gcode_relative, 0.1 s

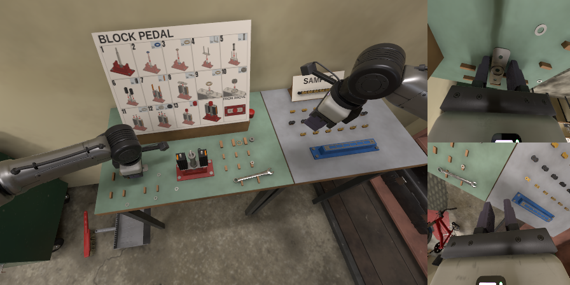R 482 -317 203, 13 11 -98, 67 -75 0, 21. L 498 212 17, 3 17 -99, -99 -11 -4, 35. Base. Head -8 60. Camera 226 -10 603, 49 -7 -87, -14 -99 0

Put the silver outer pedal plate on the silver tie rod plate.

T2 G91 G1 X0.0 Y0.0 Z0.0 A0.0 B0.0 C0.0 S31.0
